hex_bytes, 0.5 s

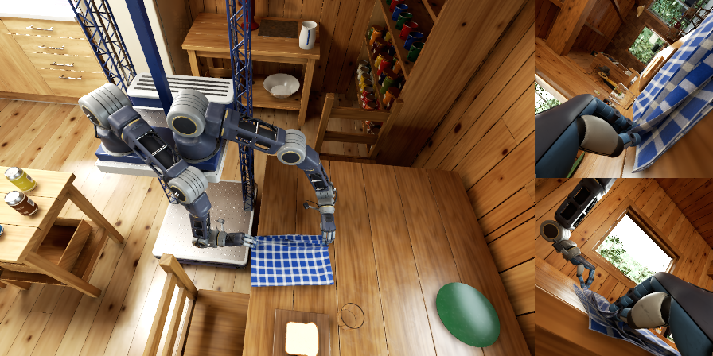R -29 1092 471, 85 52 2, 51 -82 -25, 0, tips 8 39 103, 18 39 104, 2 48 107, -11 38 102. L 269 1091 470, 2 82 -57, -3 57 82, 0, tips 13 -31 104, 18 -44 106, 4 -41 106, -10 -38 102. Camera 1116, 2 81 59, 100 -2 0

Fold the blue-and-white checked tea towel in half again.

79889C7BE799855934FFF80080080080080080080080080080080080080873C7D976F7EE80FFFF800800800800800800800800800800800800
